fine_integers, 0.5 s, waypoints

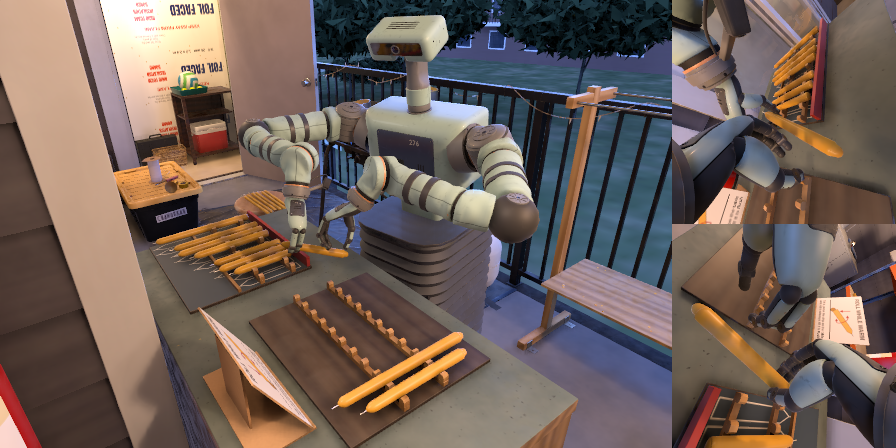R 497 -37 957, 5 -31 -95, 62 75 -22, 14, tips 13 26 104, 17 53 105, 4 53 105. L 437 51 964, 14 6 -99, -58 81 -3, 27, tips 13 -19 104, 18 -59 105, 3 -59 105. Base. Camera 1080 711 1468, -63 -64 -44, -70 71 -4
49724,-3717,95719,9686,27952,-4261,1416,1271,2634,10390,1707,5339,10471,383,5281,10499,43749,5060,96405,-9213,28452,234,2730,1276,-1941,10421,1805,-5918,10511,329,-5943,10503,0,0,0

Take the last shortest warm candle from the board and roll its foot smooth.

50198,-3039,94817,2117,27224,-3465,14,1371,4433,9690,1674,4176,10056,344,4621,10185,40037,-437,93647,-3366,30126,1888,2755,1288,-1914,10424,1799,-5884,10508,334,-5908,10498,-2,7,2
